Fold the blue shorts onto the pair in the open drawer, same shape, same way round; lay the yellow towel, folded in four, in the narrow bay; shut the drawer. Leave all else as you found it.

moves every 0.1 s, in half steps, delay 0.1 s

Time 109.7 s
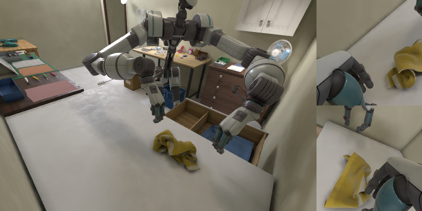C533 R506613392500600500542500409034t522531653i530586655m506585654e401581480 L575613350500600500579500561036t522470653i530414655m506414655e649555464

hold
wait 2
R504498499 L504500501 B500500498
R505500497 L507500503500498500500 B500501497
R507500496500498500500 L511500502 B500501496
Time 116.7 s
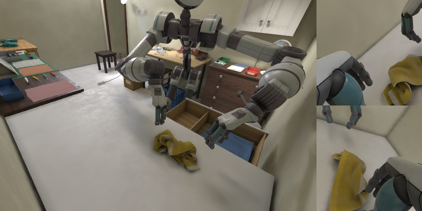C533 R511617393500600500511500401041t522527653i530589655m506589654e444596510 L569612354476597494587524542050t521477653i530407655m506407655e681548446

R529516500500534500500 L488498511493520526500
R529516502500534502500 L488500511491522526500
R529516502500534502500 L487500513491522526500
R529514500498532502500e537510484 L487502513491522526500
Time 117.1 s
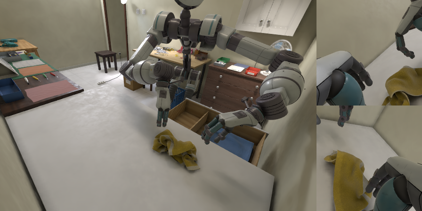C533 R516620393501600501486501401042t522527653i530589655m506589654e452600508 L565611356458590493586542527050t521477653i530407655m506407655e682554448

R527514500498532502500 L486500511491522526500
R527516500500534502500 L488502511491522526500e480560504
R529518502500534502500 L486502511493522526500e474570504
R529516500500534502500 L486504511493522526500e468574505
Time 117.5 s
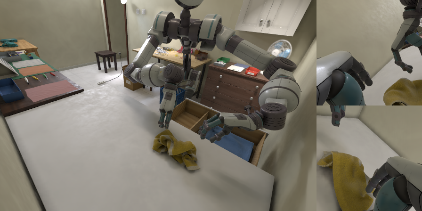C533 R522623393501600500463500407042t522527653i530589655m506589654e460602504 L562610359440580496579560511050t521477653i530407655m506407655e680563449

R527514500500530500500 L488502511493520526500e466570503
R516506500500518500500 L492502508496512517500e476546503
R504504501 Le490518502
hold
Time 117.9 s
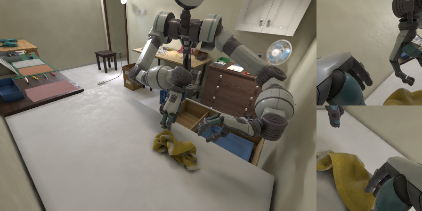C533 R527625393501600500447500415042t522527653i530589655m506589654e469605502 L559610360429570500570571500050t521477653i530407655m506407655e674577450

hold
hold
hold
R502502500
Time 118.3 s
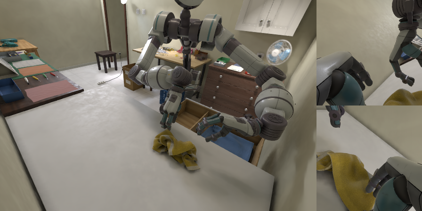C533 R526625393500600500447500415042t522527653i530589655m506589654e469605501 L559610361429570500570571500050t521477653i530407655m506407655e674577450

L500502500
hold
hold
R500500498
hold
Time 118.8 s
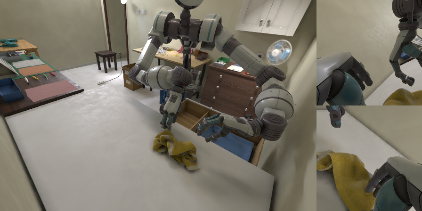C533 R527625393500600500447500415042t522527653i530589655m506589654e469605501 L559610361429570500570571500050t521477653i530407655m506407655e673577450

R500504500500502500500 L498504500
R502510500 L492512500e492514502
R502516498500502500500 L488520501e486524501
R502518498500504500500 L486522501e484528501
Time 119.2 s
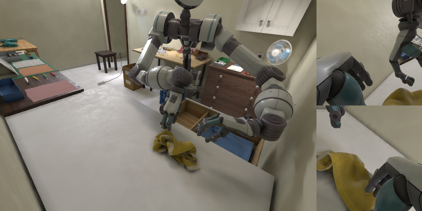C533 R527626393500600500447500415042t522527653i530589655m506589654e470605501 L559611361429570500570571500050t521477653i530407655m506407655e673578450

R502518498 L488520501e484524501
R503518497500502500500 L488520503e486524503
R503516497500502500500 L486520503e484524503
R503518497500504500500 L488522501500500498500e484526501
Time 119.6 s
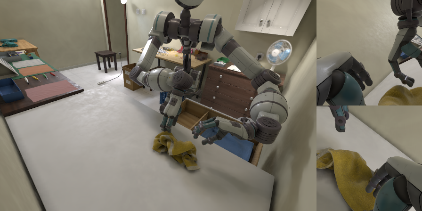C533 R527630392500600500445500417042t522527653i530589655m506589654e471606502 L556615361429570500570571500050t521477653i530407655m506407655e670583451

R501514496 L487520499e482524502
R502518498500502500500 L488522501e482526504
R502514498498502500500 L486518501e482524504
R502516502498502502500 L486518503e484524503
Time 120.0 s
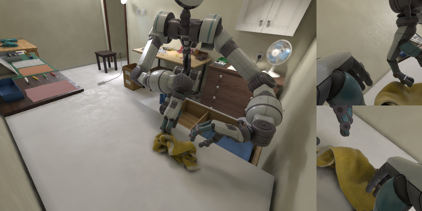C533 R528633392500600500443500418042t522527653i530589655m506589654e472607502 L553620361429571500571571500050t521477653i530407655m506407655e666589452

R500516502 L488516503
R500516502498500502500 L488516503
R500516500496500501500 L488514501
R500516500496500501500 L488514501
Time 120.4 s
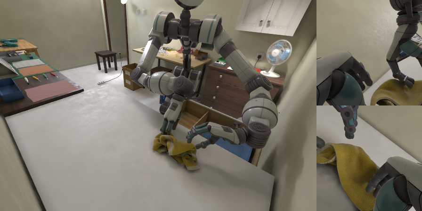C533 R528637392499600499442499418042t522527653i530589655m506589654e473608503 L551623361429571500571571500050t521477653i530407655m506407655e663592452

R500516500 L485512499
R500516500498500502500 L481506498
R500518500497500503500 L477502497
R500518502 L477500497
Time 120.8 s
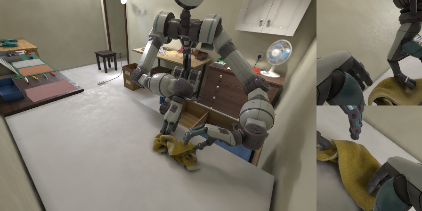C533 R528640392498600497442496418042t522527653i530589655m506589654e473610504 L547626361429571500571571500050t521477653i530407655m506407655e661594452

R500512502 L481500498
R500506500 L489498498
hold
hold
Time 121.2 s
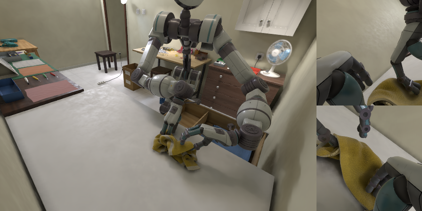C533 R528642392497600496443495418041t522527653i530589655m506589654e473611505 L544626361430571500571570500050t521477653i530407655m506407655e658595451

hold
Rt500499501 L500494500
R500504500 L500486500
R500506500i500499500 L500482500
L498482500
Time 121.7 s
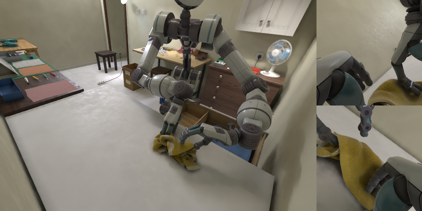C533 R528642392497600496443495418041t521527653i530589655m506589654e473611505 L544624361430571500571570500050t521477653i530407655m506407655e659595450

R500508500t500498500 L496484501
R500510500 L492486500
Ri500501500 L490488500
R500512500 L490490502
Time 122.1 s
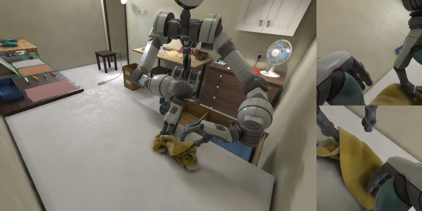C533 R528642392498600496443495418041t521527653i530589655m506589654e473611505 L543621361430571500571570500050t521477653i530407655m506407655e659593450

Rm500500501 L496494501
Rt500498500 L500498498
hold
Rt500497500
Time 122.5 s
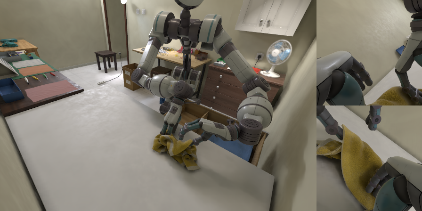C533 R528642392498600496443495418041t521527653i530589655m506589655e473611505 L542619362430571500571570500050t521477653i530407655m506407655e659593450

R498510500498500502500t500500501i500498500m500498500e494498501 Lt500497500i500502500m500502500
R500510502495500505500t500503501i500495500m500494500 Lt500494500i500505500m500506500
R500508502491500506500t500504500i500495500 L502502498
Rt500506500i500495500m500494500 L502504500t500495500i500505500m500506500
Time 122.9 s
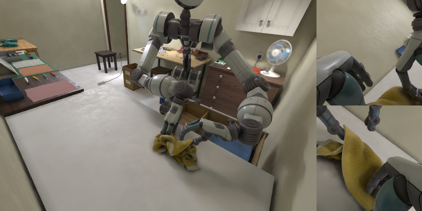C533 R528642392496600494443492418037t521528653i530586655m506585655e473611505 L542619361430571500571570500043t521473653i530410655m506410655e659593450

R496512499i500495500m500494500 Lt500496500i500505500m500506500
R495512497498500502500t501505500i500495500m500494500 L502504498t500496500i500505500m500506500
R495512495t501506500i500495500m500494500 L502506498t500496500i500505500m500506500
Rt501507500i500495500m500494500 Lt500496500i500505500m500506500
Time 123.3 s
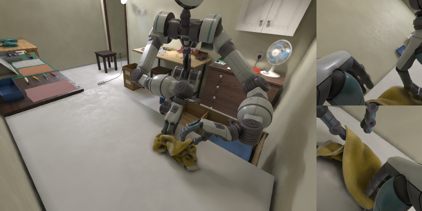C533 R528642392495600492443490418028t521530654i530580655m506578655e472611506 L542619362430571500571570500031t522469653i530416655m506418655e659593450

R495512497i500495500m500494500 L500504498t500496500i500505500m500506500
R495514497t500508500i500494500m500494500 L502504498t500495500i500505500m500506500
R495514495t500508500i500494500m500494500 L502506498t500495500i500505500m500506500
R495514495t500509499i500494499m500494499 Lt500495500i500505500m500506500e502496498
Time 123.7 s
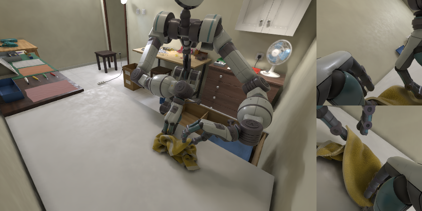C533 R528642391495600492443490418016t521535654i530573655m506571655e472611506 L542620362429571500571571500019t522463653i530422655m506425655e659593450

R493514495t500510499i500494500m500493499 L500504498t499495500i500505500m500506500
Rt500509499i500495500m500494499 L502504498t499495500i500505500m500506500
R495512497t500507499i500495500m500495500 Lt500495500i500505500m500506500
R495512497t500507499i500494499 L502504498t500494500i500506500m500506499
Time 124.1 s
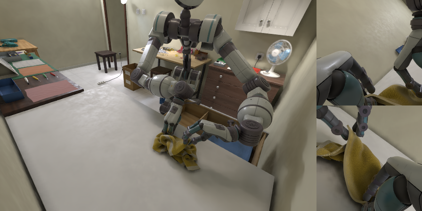C533 R527642391495600492443490418001t521543654i530567655m506563654e472611506 L543621362430571500571570500006t521457654i530429655m506433655e660593450

R495512497i500494499m500497500 Lt500494500i500506500m500506499
R495512497i500496499m500498499 L502504498t500494500i500506500
R495512495t501518494i499489496m501494497 L502504498i500508499
Rt503528490i499483493m501491496 Lt501490497m501504498
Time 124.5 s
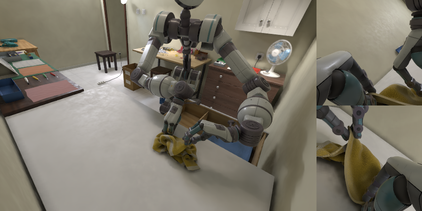C533 R527642391495599491443490418000t521543654i530564655m505562655e472611506 L543621362429571500571571500000t521455655i530433656m505437655e660593450

Rt503531488i499481492m501490495 L500504498t502479493i499514495m501507497
L500504498t503469489i499519492m501510495
Lt503466487i499520491m501510495
hold
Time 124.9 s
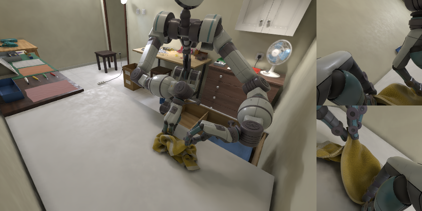C533 R527642390495599491443490418000t521543654i530564655m505560654e472611505 L543621361429571500571571500000t520456655i532438655m506439655e660593450

hold
hold
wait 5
R492496502 L500492498500498498500
R488478503498498502500 L499480496501498496500
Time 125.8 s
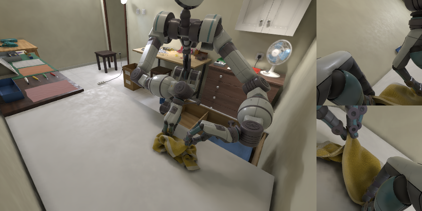C533 R527642390495599491443490418000t521543654i530564655m505560654e472611505 L543621362430571500571570500000t517456654i526437654m506439655e660593450

R486460503497496503500e479486496 L499472496501496494500
R491454504497496503500e478482495 L498472498501496494500
R491456506498496502500 L500472498499496496500
R491458504498496500500 L501472496499496496500
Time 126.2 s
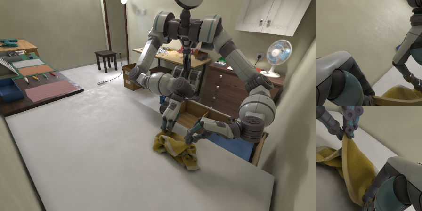C533 R524636391493599489445488418000t520544654i530563655m505560654e469609505 L543617361432574499574568502000t517456655i526437654m506439655e662590449

R488458503498496500500 L499476496501496494500
R487456505 L496474499501496494500e514470491
R478448511498496502500 L487464507501496494500
R469438517497496503500e460478505 L477452515501494494500
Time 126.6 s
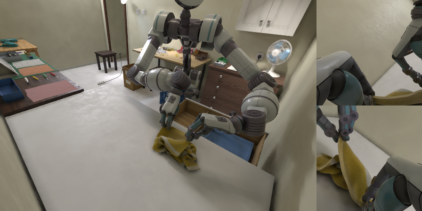C533 R522627392493599488447486416000t520544654i530563655m505560654e465606505 L543611360435576497576565504000t517456655i526437654m506439655e665585448

R462436521495496503500e455478508 L469448519501492494500
R459434519495496503500e457478508 L469446519501492496500
R459438519497496503500e459480509 L469448519501494496500
R463434518497496503500e461478509 L471446519501494496500
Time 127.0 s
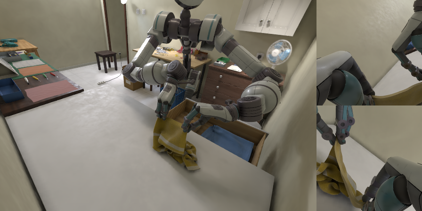C533 R515613396491598484450482415000t520544654i530563655m505560654e457602506 L538601364439579494579561508000t517456655i526437654m506439655e668578446

R463434518497496503500e461478509 L469448519501492494500
R461436519495496503500e461476509 L469448519501492494500
R459436519495496503500e461476511 L468446521501494496500
R461436519497496503500e463474508 L469446519501494496500
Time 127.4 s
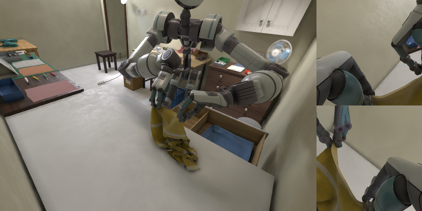C533 R507600400490597480453478415000t520544654i530563655m505560654e449597508 L532591367443582492581557513000t517456655i526437654m506439655e670569444

R461434519496496501500e463474508 L471448519501492494500
R461436519496496501500e463474510 L471450519501492494500
R461434519495496503500e466474512 L467448519501494496500
R462434521495496503500e465472510 L467446519501494496500
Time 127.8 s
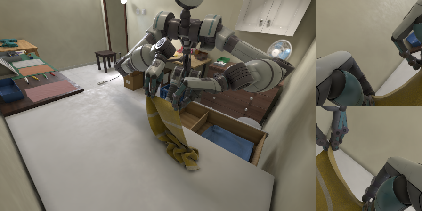C533 R499586404489597476456474414000t520544654i530563655m505560654e441592510 L525580371447584490582554518000t517456655i526437654m506439655e669562440

R462436521495496503500e466472512 L469448519501492494500
R459436519497496503500e468472511 L470448521501492494500
R457438518497498503500e468472513 L464448520499494496500
R453448519e467476518 L458452524502496498500
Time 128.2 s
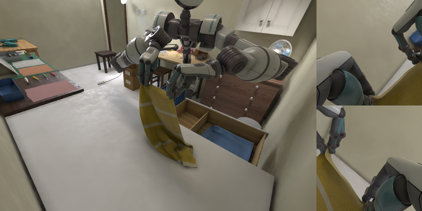C533 R491572408487595472459469414000t520544654i530563655m505560654e434586513 L519569375451586487584550522000t517456655i526437654m506439655e667555437

R451452517496500501500e467476519 L456452522502496498500
R451450517496500501500 L456450522500494498500
R451452519497500503500 L456454524500494498500
R453450519 L456450524502494498500
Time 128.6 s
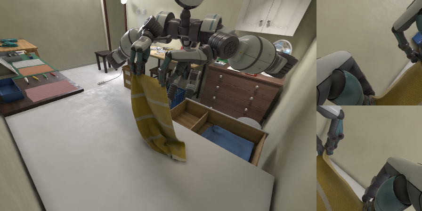C533 R481561411486594470460467415000t520544654i530563655m505560654e427581517 L510559380454587486584548525000t517456655i526437654m506439655e660552432

R453448519496500501500 L456452524502494498500
R451448519496500501500 L456452522500494498500
R449450519 L454452522500496498500
R451450519497502503500e470470521 L454450522502496498500
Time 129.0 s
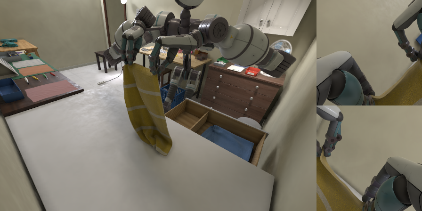C533 R471551415485593467461464415000t520544654i530563655m505560654e421577521 L501549385456588485583547529000t517456655i526437654m506439655e652549428

R451452519 L456450522502494498500
R451450519496500501500 L456452524502494498500
R451450519496500501500 L456452524500494498500
R451450517497500503500 L456452522500494498500e449470481
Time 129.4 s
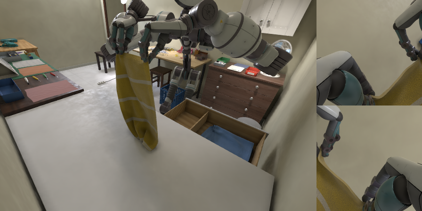C533 R460540419484592465461462416000t520545654i530563655m505560654e415571525 L492539389458589484583545533000t517456655i526438654m506439655e642545423

R452450517497500503500 L456452524500494498500e449466483
R453448519496500501500 L456450524502494498500
R451450519496500501500 L456452524502494498500
R455454518 L458456522502496498500
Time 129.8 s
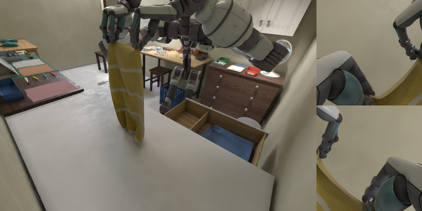C533 R450530423483591463461459417000t520545654i530563655m505560654e411566530 L483529394460590483582543536000t517456655i526438654m506439655e631539419

R470470511 L472472514500498498500
hold
hold
hold
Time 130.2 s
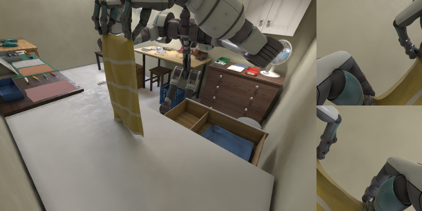C533 R443523426483591462461458418000t520545654i530563655m505560654e408563532 L477523397462591482582542538000t517456655i526438654m506439655e623535418

hold
hold
R497500503 L497498503
hold
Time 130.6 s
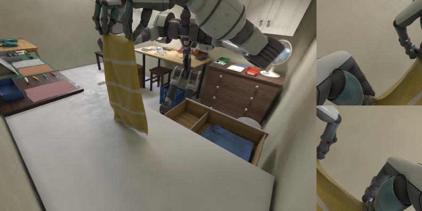C533 R444523425482591462461458418000t520545654i530563655m505560654e408563532 L478523397462591482582542538000t517456655i526438654m506439655e623535418

hold
hold
hold
hold
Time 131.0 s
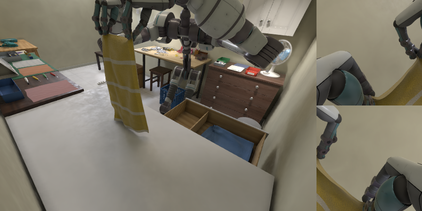C533 R444523426482591462461458418000t520545654i530563655m505560654e408563532 L477523397462591482582542538000t517456655i526438654m506439655e623535418

hold
hold
hold
hold
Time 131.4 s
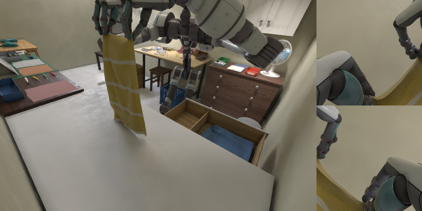C533 R444523426482591462461458418000t520545654i530563655m505560654e408563532 L477523397462591482582542538000t517456655i526438654m506439655e623535418

hold
hold
hold
hold
